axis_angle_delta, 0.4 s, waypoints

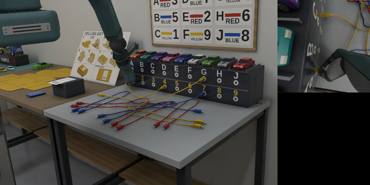R 569 444 37, 37 75 -55, -2 -59 -81, 0, tips 13 38 123, 16 58 126, 7 45 62. Base. Camera -28 -909 407, 41 87 -28, 89 -44 -7

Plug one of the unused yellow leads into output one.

position: -0.3 -0.2 -0.1; gripper: 0.1; thumb: 0.8 2.4 -1.1; index: 0.6 -2.9 -1.4; middle: 0.0 0.0 0.1
base: 0.0 0.0 0.0
